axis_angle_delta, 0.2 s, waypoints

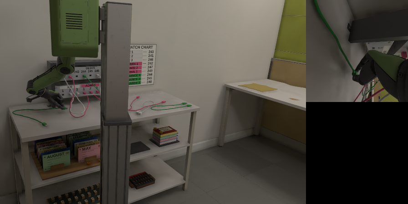R 153 -575 786, -69 20 -70, -27 -96 -2, 1, tips 15 35 124, 16 59 125, 7 44 65, -10 41 57. Base. Camera 7 1088 1352, -25 -92 -30, -97 24 7

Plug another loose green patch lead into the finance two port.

position: 1.7 0.8 1.2; rotation: 0.03 0.00 -1.00 0.5; gripper: 0.0; thumb: 0.5 3.4 -1.7; index: 0.7 -3.4 -1.9; middle: 0.0 0.1 -0.1; ring: 0.0 0.0 0.0
base: 0.0 0.0 0.0
